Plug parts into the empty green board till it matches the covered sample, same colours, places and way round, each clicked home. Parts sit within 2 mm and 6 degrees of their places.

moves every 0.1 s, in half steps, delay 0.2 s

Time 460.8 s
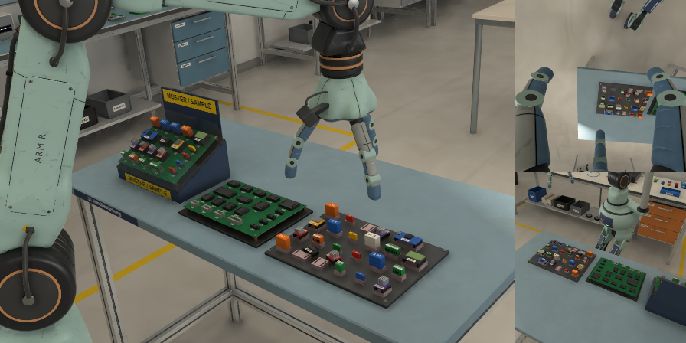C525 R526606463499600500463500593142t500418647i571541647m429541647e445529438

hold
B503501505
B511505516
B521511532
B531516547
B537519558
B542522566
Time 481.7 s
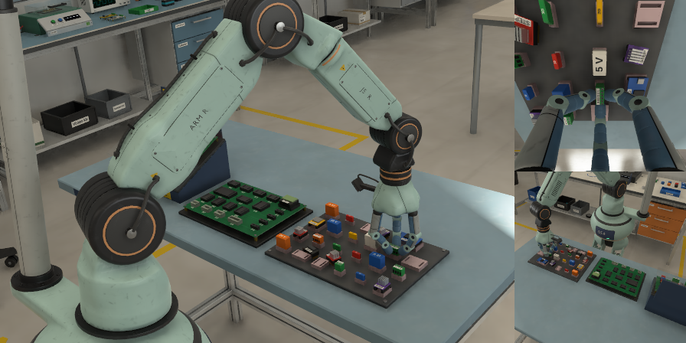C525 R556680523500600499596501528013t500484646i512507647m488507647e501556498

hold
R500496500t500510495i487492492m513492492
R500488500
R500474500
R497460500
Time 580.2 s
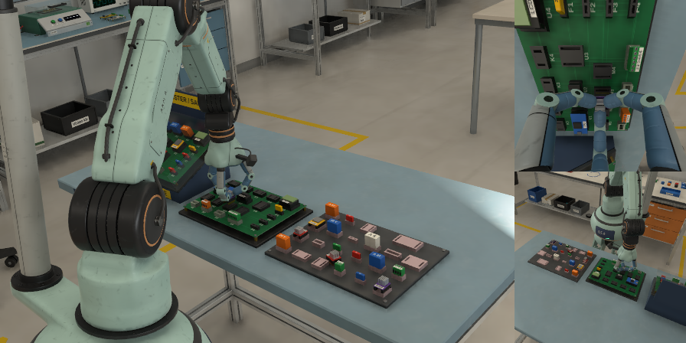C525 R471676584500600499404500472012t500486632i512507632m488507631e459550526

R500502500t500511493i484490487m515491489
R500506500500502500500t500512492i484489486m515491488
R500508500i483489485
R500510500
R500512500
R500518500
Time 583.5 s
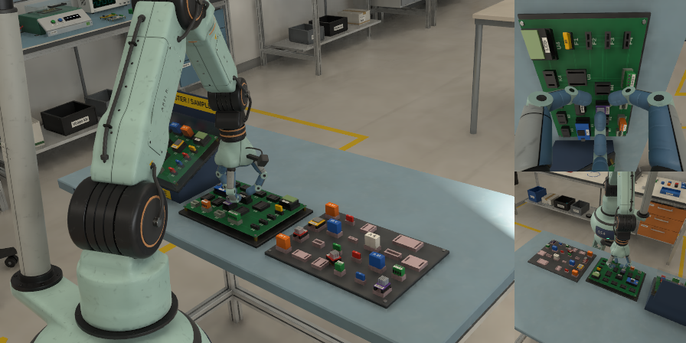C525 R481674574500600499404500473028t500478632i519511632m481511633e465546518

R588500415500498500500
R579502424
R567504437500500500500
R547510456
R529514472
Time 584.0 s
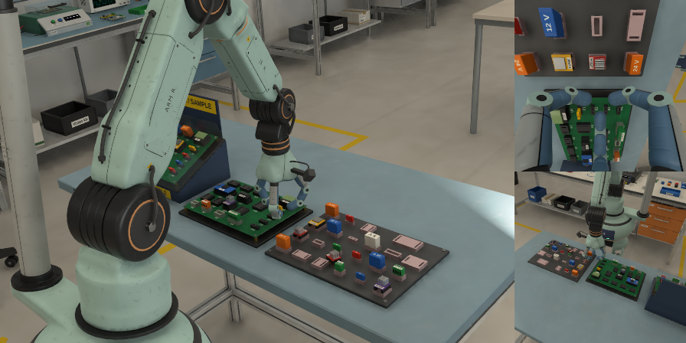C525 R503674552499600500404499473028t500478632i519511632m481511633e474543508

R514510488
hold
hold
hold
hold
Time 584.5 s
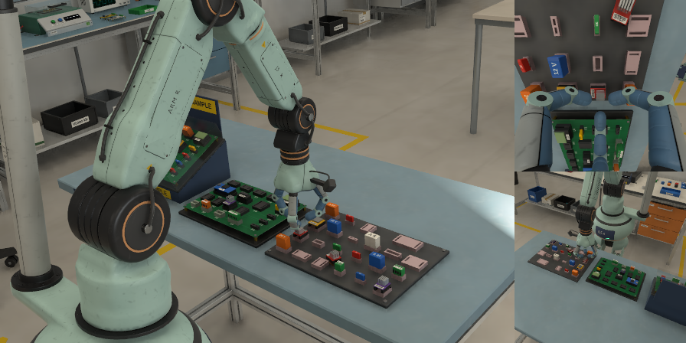C525 R509676547499600500404499473028t500478632i519511632m481511633e476543507

R497510500
R497520500
R500524500500498500500
R500524500
R500518500
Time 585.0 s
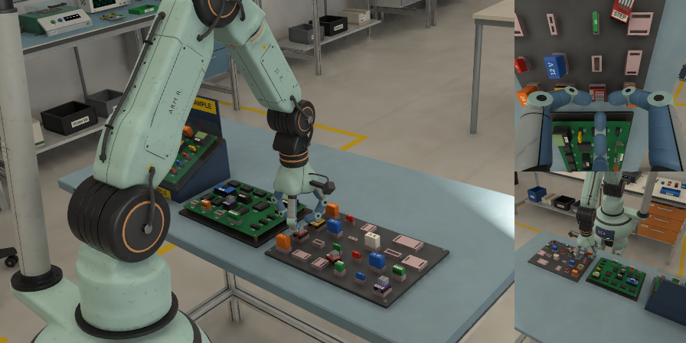C525 R509679547499600500404499473028t500478632i519511632m481511633e478545509

R500512500
hold
hold
hold
R500502500
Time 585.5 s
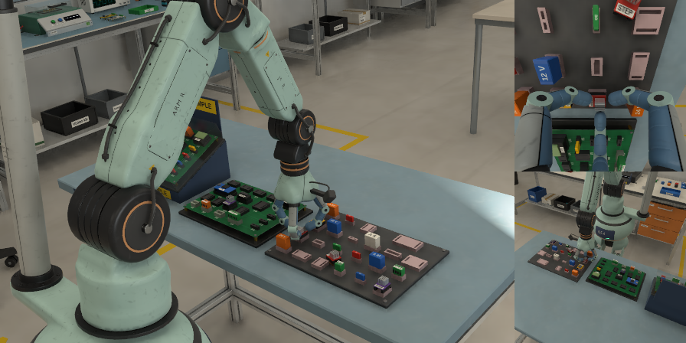C525 R509682547499600500404499472028t500478632i519511632m481511633e479547510

hold
R500502500
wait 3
Rt500505500i496498500m504498500
hold
Rt500505500i496498500m504497500
Rt500503500i496498500m504497500
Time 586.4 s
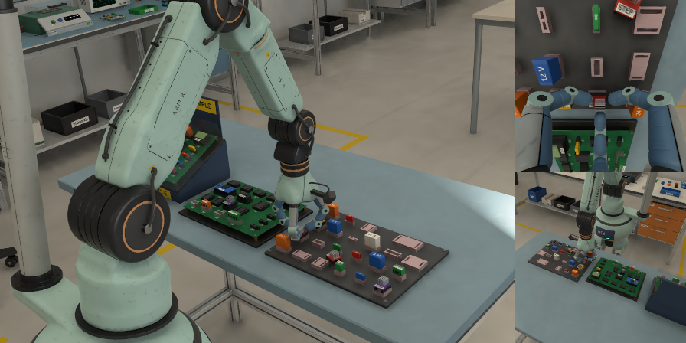C525 R509682547499600500404499472023t500481632i517510632m483510633e479547510

Rt500503500i496498500m504497500
Rt500503500i496498500m505498500
Rt500500499i498499498m503499498
Rt500504497i493496494m507496494
Rt500507495i489493491m511494491
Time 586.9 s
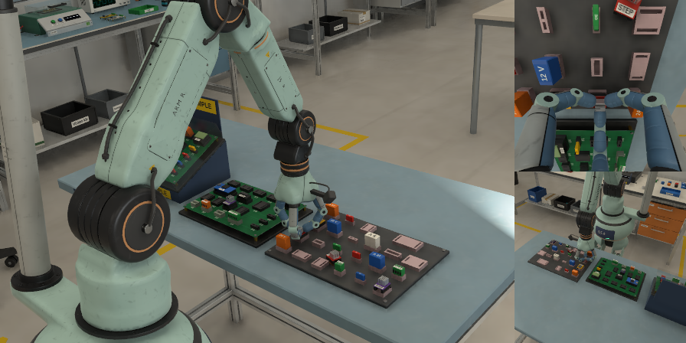C525 R509682547499600500404499472014t500485633i513508633m487507633e479547510

Rt500506496i491495494m508496494
R500496500t500505497
R500488500i492495495
R497478500500506500500m507496495
R494466503500514500500
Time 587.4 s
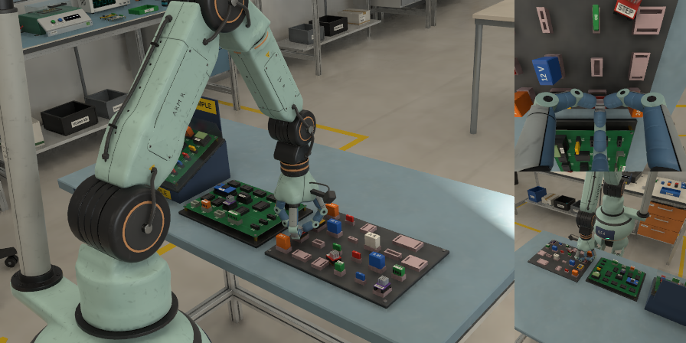C525 R509682547499600500404499472012t500485631i513507632m488506631e479546510

R490462510500528500500
R484472518500546500500
R477486522499562501500t500506497i491495494m508496495
R473494526499574501500t500507496i490494493m509495494
R473498526500580500500t500508495i489493492m510494493
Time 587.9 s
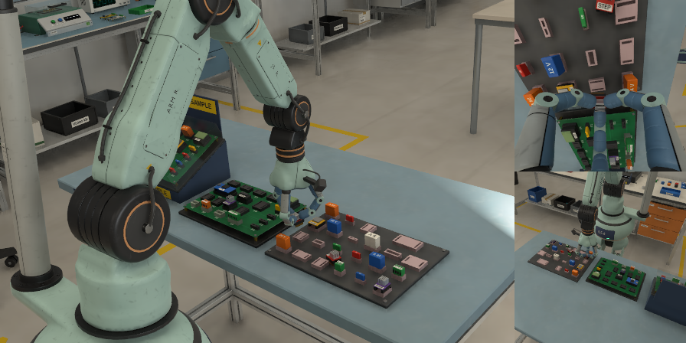C525 R506674549499600500400499499012t500485631i513507632m488506631e474542508

R471500528500582500500i488493491m511494492
R471500528501582501500
R471500528500584503500
R470500529499584501500
R470500529500582500500
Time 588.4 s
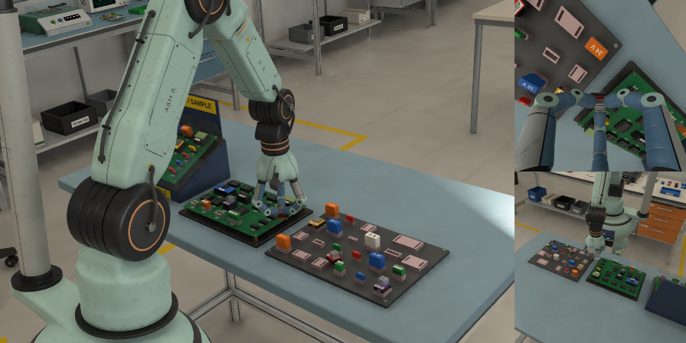C525 R498674557499600500427499569012t500485631i512507632m488506631e471543511

R471500528501584501500
R471500528501584501500
R471500528499584501500
R471500528499584501500
R471500528501584501500
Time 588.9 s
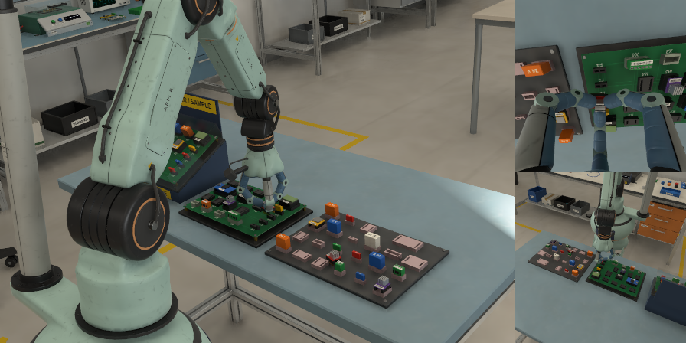C525 R490674565499600500497500600012t500485631i512507632m488506631e467544515

R471500528501582501500
R470500527500582500500
R471500528499584501500
R473500526501578501500
R477504522501568501500
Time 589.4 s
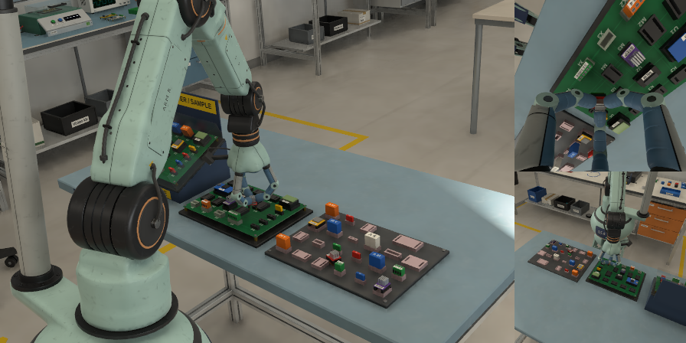C525 R482674572499600500569501572012t500485631i512507632m488506631e464546519

R481508518500554500500
R486512512499536501500
R492512506501520501500
Rt500507495i491493493m508495494
R500502500500502500500t500505496i492494494m506496496
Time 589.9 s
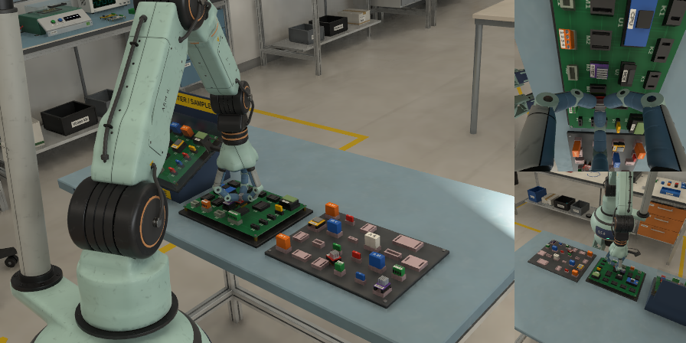C525 R477676577499600500596501530012t500485631i512507632m488506631e463548522

hold
R500500500
Ri493494495
hold
hold
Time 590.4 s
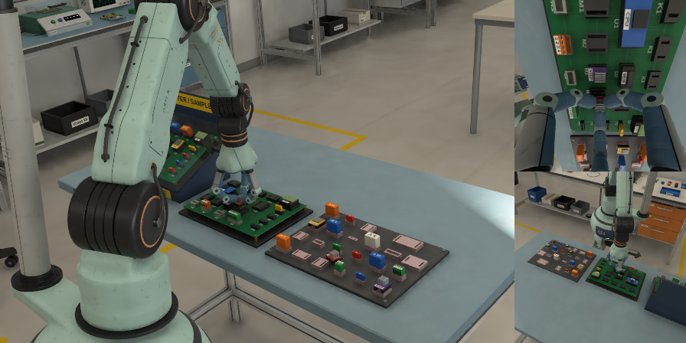C525 R477676577499600500596501528012t500485631i513507631m488506631e463548522

Rt500508495i490493492m509495494
R500502500500498503500i489493492m510495494
R500506500
R503510500
R501514501
R500516500
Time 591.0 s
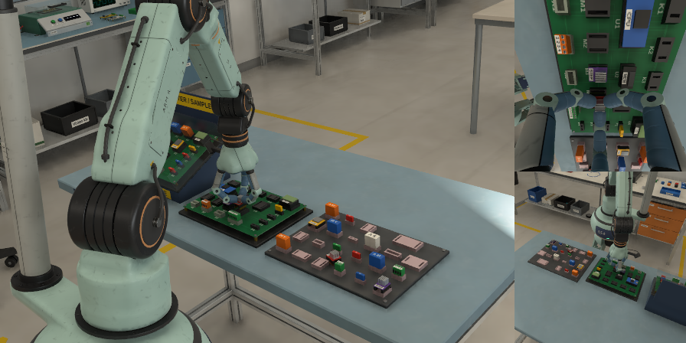C525 R477677577497600500596502528012t500485631i513507631m488506632e463549523

R499520499t500509494i488492491m511494493
R499526499t500510493i486491489m512493491
R499524499t500511493i485490488m514492490
R499514499t500512493i483491487m516491487
R499502499m516491488
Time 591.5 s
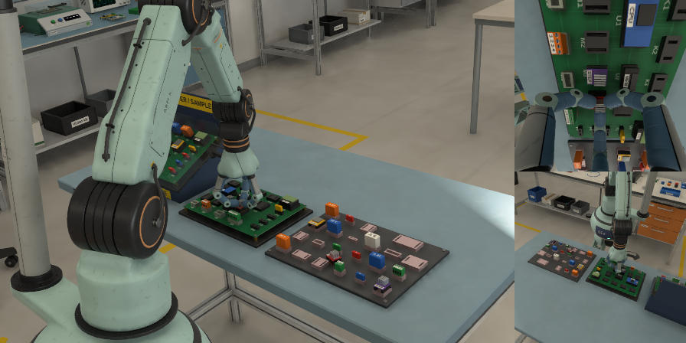C525 R477680577498600501596502528012t500485630i513506631m488506631e464550524

R500490500
R500490500
hold
R499492501
hold
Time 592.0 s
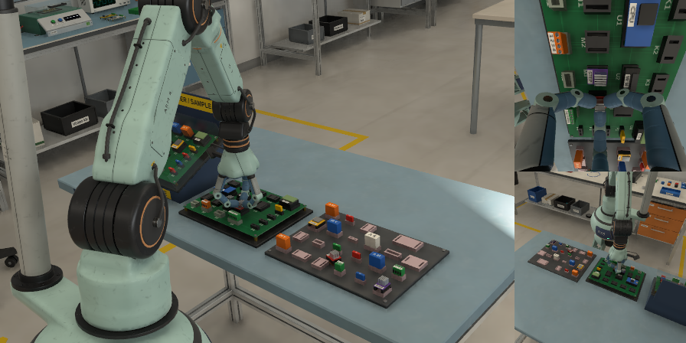C525 R477679577497600500596502529012t500485632i512507632m489506632e464550523

Rm516491485
R500498500
R500506500
R499516499
R497526497
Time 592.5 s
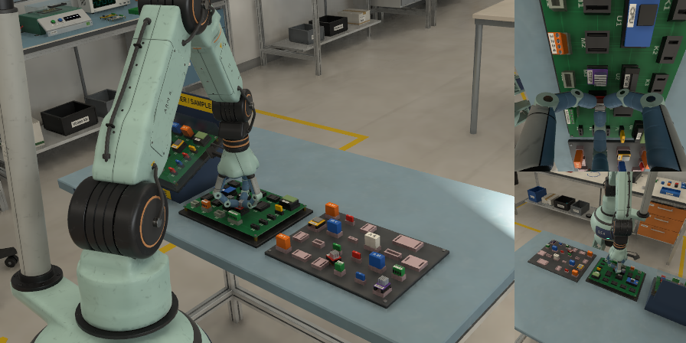C525 R477679577498600500596502529012t500485631i512507632m488506632e464550524

R497526497
R497522497m516491489
R499506499
R499494499
R499492499
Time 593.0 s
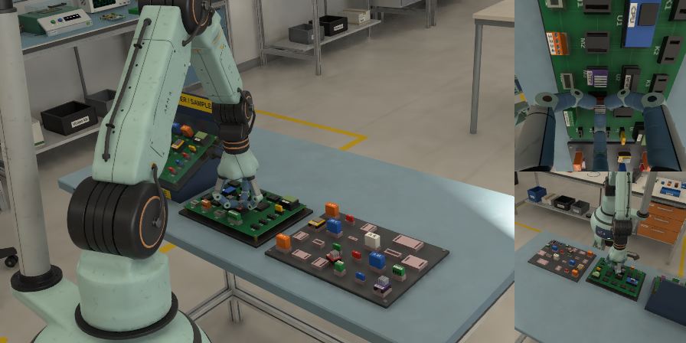C525 R477680577498600501596502528013t500485630i513507630m488507630e464550524

Rm516491486
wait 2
R500494500t500506496i491494493m509495493
Rt500500499i499500500m501500500
Rt500498500i502501500m498501500
Rt500496500i504502500m496502500
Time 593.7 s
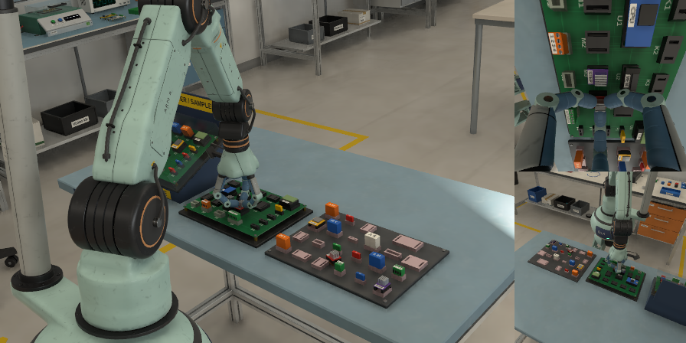C525 R477679577497600500596502528013t500485632i512508632m488507632e464550523

Rt500493500i506503499m493504499
Ri506503500m494504500
Rt500496501i504502501
Rm498501501
R500496500
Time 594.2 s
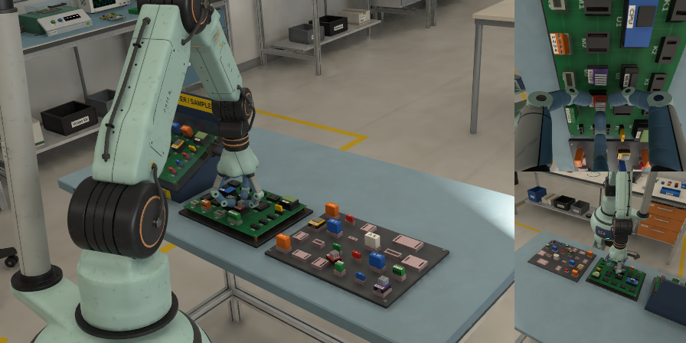C525 R477679577497600500596502528029t500478632i519511632m481511632e463549523

R500490500
R501476499
R505460494
R516454482
R534460466
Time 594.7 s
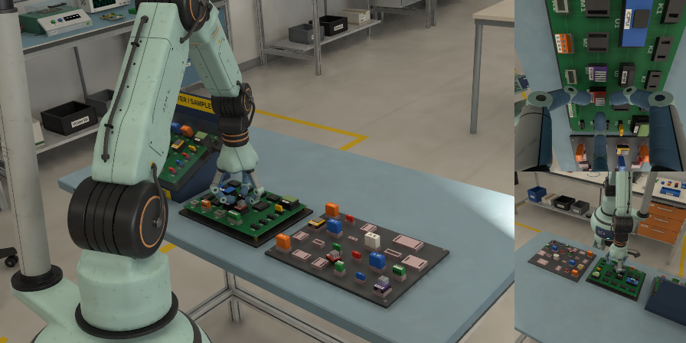C525 R478673577497600500596502528030t500477633i520511633m480511633e463547520

R541474462
R534488469
R522498482
R510500493
hold
